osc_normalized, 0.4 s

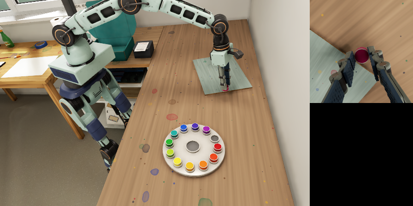R 699 233 94, 15 0 -99, -6 -100 -1, 28. Base. Camera 929 -554 745, -49 56 -67, 83 53 -17

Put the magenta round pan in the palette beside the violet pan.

[0.102, -0.543, 0.006, -0.002, -0.002, -0.070, 0.73, 0.000, 0.000, 0.000]
